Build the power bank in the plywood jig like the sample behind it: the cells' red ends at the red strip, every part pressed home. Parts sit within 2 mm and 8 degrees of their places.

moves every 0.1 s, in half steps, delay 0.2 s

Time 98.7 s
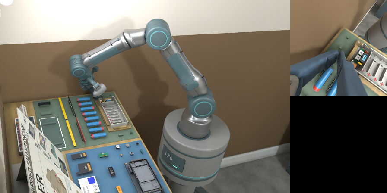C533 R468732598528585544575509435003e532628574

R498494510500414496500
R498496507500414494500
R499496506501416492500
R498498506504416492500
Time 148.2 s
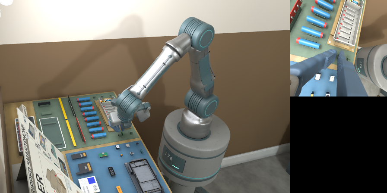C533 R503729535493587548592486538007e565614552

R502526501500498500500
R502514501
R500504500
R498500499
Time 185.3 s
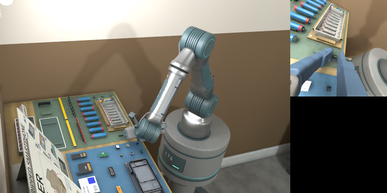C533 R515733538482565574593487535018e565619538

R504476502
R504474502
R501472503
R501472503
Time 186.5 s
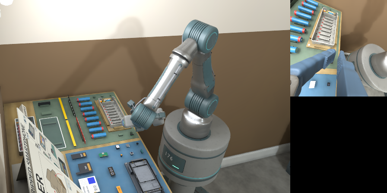C533 R516723539500574568598487514003e566614549

R500500502463568508500
R500500500465568513500
R498502500469566517500
R496504499471566521500
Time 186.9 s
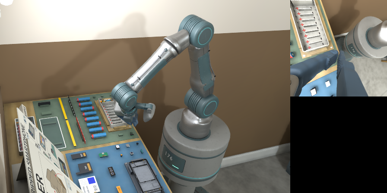C533 R516723539526589538594487467003e566612559

R493506499474568524500
R493506500478568527500
R493506501482560527500
R495504503488548524500
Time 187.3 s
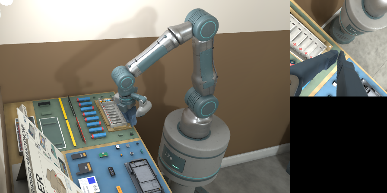C533 R514724539522597505568489427003e575609568

R495502504493536517500
R496500502496524511500
R499504502498514508500
R502510501
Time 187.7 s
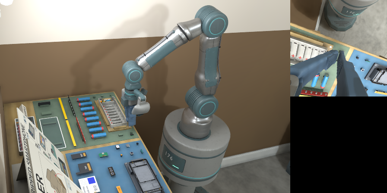C533 R513726539506600492541491409003e583608572

R503510499499500502500
hold
hold
hold
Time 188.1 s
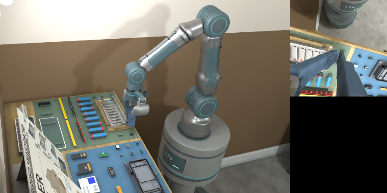C533 R512728539503600492538491408003e583608572

hold
R502498501
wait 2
R510514480
R518528462
R517534464
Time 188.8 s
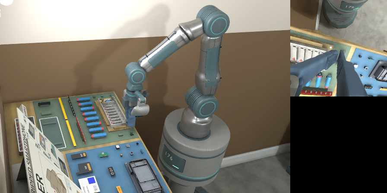C533 R512728539503600491538491408003e583608572

R510528480
R505520493
R503510499
hold
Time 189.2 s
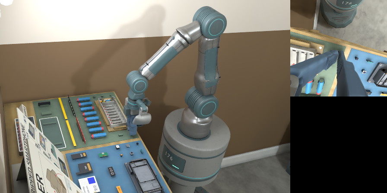C533 R515734533503600492538491408003e579608569

hold
R500498504
hold
R500498506
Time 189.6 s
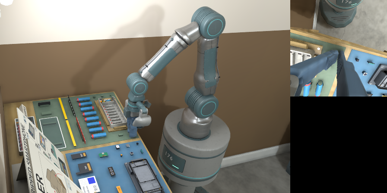C533 R515736532503600491538491408003e578608568

R500498506
hold
hold
R500496504
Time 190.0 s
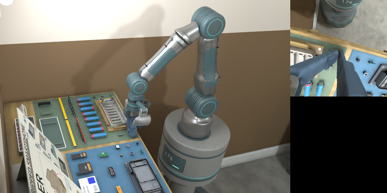C533 R515736533503600491538491408003e578608568

hold
R500494504
R500494504
R500494506
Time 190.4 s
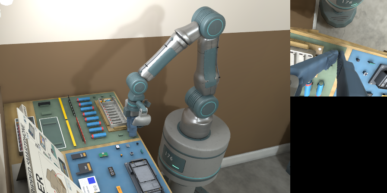C533 R515736533503600491538490408003e578608569

hold
R500496506
R499496508
R499496508
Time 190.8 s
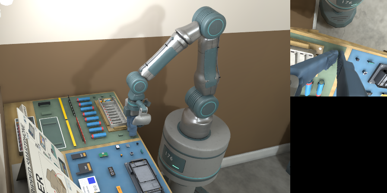C533 R515735533503600491538490408003e578608569

R499498508
hold
R500498504
hold
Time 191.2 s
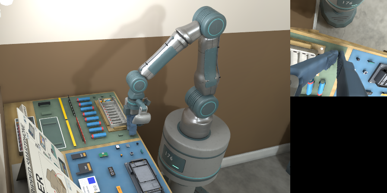C533 R515734534503600491538491408003e579608569

hold
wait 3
R503498499
hold
hold
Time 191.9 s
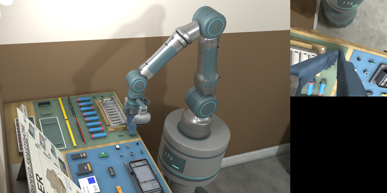C533 R514734535503600491538491408003e579608569

hold
R502496501
R503490499
R503476499
R503464499
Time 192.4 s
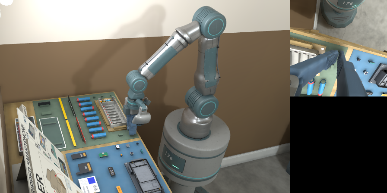C533 R515734534503600491538491408003e579608569

R503460499
R502462501500498500514
R497474501494480504500
R495488502487460510500
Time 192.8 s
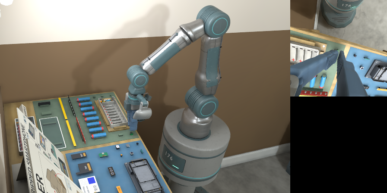C533 R515727534503600491538491408003e583608571

R490494502480442513500
R489492503476428513500
R489492504473422512500
R490492504472422508500
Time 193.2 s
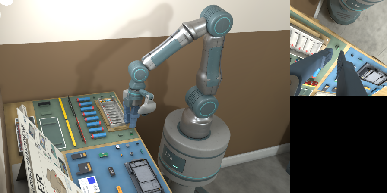C533 R513724534501598479572484433017e586607573

R492492503471422504500
R493494504470420500500
R496494506471420496500
R497496507474422493500
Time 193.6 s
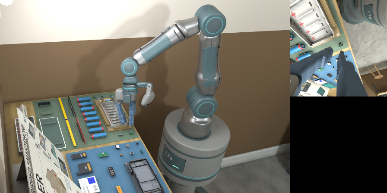C533 R511723535513592463596479480017e580608573

R498496506479436491500
R500496504484450493500
R501496504489466494500
R503498503493478496500
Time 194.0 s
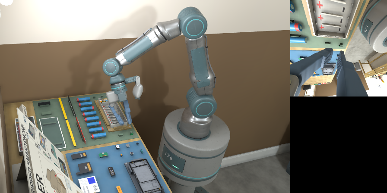C533 R509723536538584461591475534017e563612572

R501498503497488497500
hold
R503498499
hold
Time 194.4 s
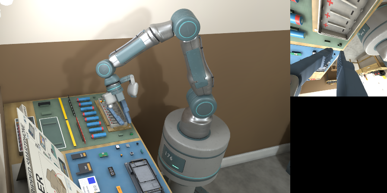C533 R509722537546581463584474549017e556615571

hold
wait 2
R521512491
R539526482
R546532481501498503500
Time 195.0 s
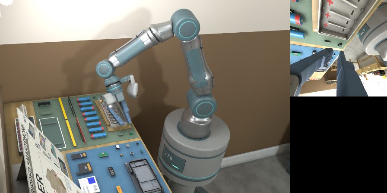C533 R509723536546581463584474548017e556614571

R539532482
R524530488
R510526495
R502518501
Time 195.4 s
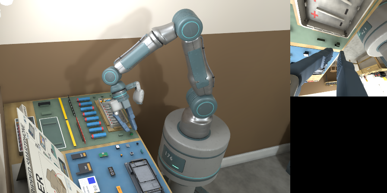C533 R517729533546581464583475549017e558614569

R502512501
hold
R501500498
R500500500
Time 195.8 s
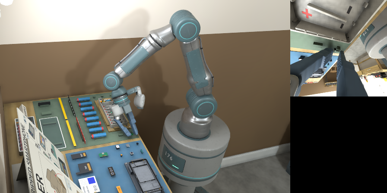C533 R518734532546581464583475549017e555615569

R500502500
hold
hold
R502500501500500500496
